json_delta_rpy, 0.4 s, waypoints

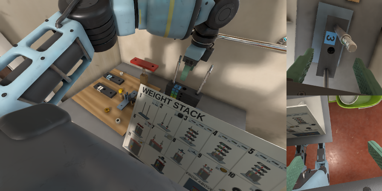R 280 -292 368, 0 0 -100, 0 -100 0, 110. L 583 42 247, 6 7 -100, 98 -18 5, 68. Base. Head 27 48. Camera 173 36 515, 60 30 -74, 45 -89 0

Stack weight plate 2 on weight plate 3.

{"right": {"position": {"x": 0.2, "y": 0.0, "z": -0.3}}, "left": {"position": {"x": 2.5, "y": 30.5, "z": 72.4}, "rotation": {"roll": 0.1, "pitch": 0.1, "yaw": 0.0}}, "base": {"forward": 0.0, "left": 0.1, "turn_left": 0.0}, "head": {"pan": 0.0, "tilt": -0.1}}
